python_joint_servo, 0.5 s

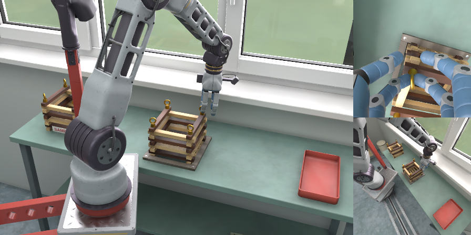R joints -43 23 111 5 49 134, 665 344 871, -7 2 -100, -9 -100 -1, 23, tips 19 -19 147, 18 20 147, -18 8 146, -18 -8 146. Torso joints 296. Base. Camera 485 -894 1584, 5 86 -52, 100 -5 0
arm.servo_j([-0.742, 0.399, 1.934, 0.087, 0.852, 2.347])
arm.gripper.move(0.023)
arm.move_thumb(0.019, -0.019, 0.147)
arm.move_index(0.018, 0.020, 0.147)
arm.move_middle(-0.018, 0.008, 0.146)
arm.move_ring(-0.018, -0.008, 0.146)
torso.move(0.296)
base.move(0.000, 0.000, 0.000)

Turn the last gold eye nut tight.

arm.servo_j([-0.701, 0.361, 2.005, 0.176, 0.787, 2.915])
arm.move_thumb(0.019, -0.020, 0.147)
arm.move_middle(-0.018, -0.009, 0.136)
arm.move_ring(-0.018, 0.008, 0.138)
